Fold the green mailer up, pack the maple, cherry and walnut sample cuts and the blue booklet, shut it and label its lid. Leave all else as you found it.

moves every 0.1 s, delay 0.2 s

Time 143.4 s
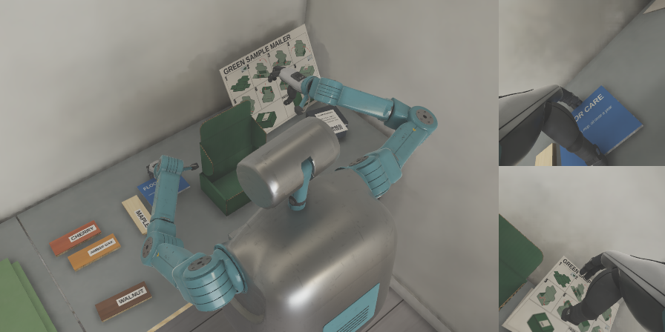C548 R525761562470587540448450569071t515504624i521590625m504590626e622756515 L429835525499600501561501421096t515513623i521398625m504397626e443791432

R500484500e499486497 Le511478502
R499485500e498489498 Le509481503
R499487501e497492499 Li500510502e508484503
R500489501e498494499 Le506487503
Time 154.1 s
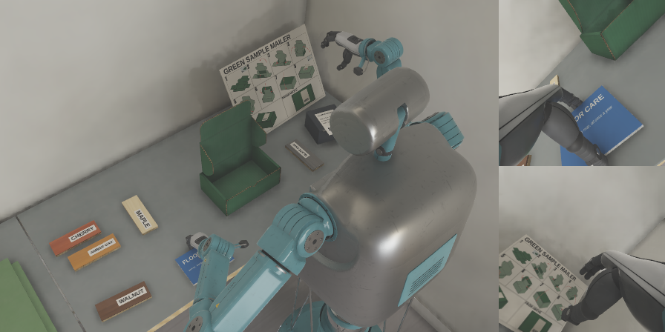C548 R569749589469587539447450569071t515504624i521590625m504590626e619784533 L468835452499600501560501420096t515513623i521398626m504396626e478767363

L509503474
L508503477t500490503i499508502m500502500
L505503485t500497501i500503501m500501500
Lt500501500i501500500m500499500
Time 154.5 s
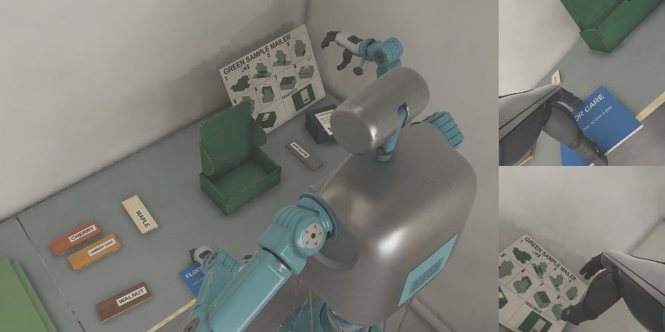C548 R569749589469587539447450569071t515504624i521590625m504590626e619784533 L472835441499600501560501420096t515512623i521398625m504396626e478756356

Lt500502499i500499500m500499500
Lt500502499i500499500m500498500
Lt500504498i500498499m500497499
Lt500502499i500498499m500497499
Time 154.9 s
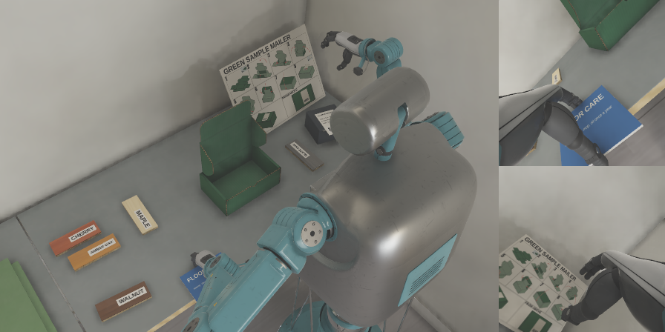C548 R569749589469587539447450569071t515504624i521590625m504590626e619784533 L473835438499600500560501420096t515515622i521396625m504394625e478753355

Li500497498m500496498
Li500495498
Li500494497
Li500494497
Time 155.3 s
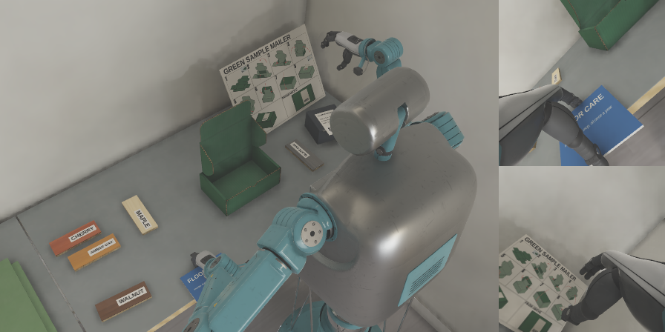C548 R569749589469587539447450569071t515504624i521590625m504590626e619784533 L473836438500600500560500420096t515517621i521396625m504391624e478753355

Li500495497
Li500496498
Li500498499m500500501
hold
Li500498499
Li501497499
Li501496498m499500500
hold
Li500498499
hold
Li500496498
Li500495498
hold
Li500495498m500501501
Li500498499
hold
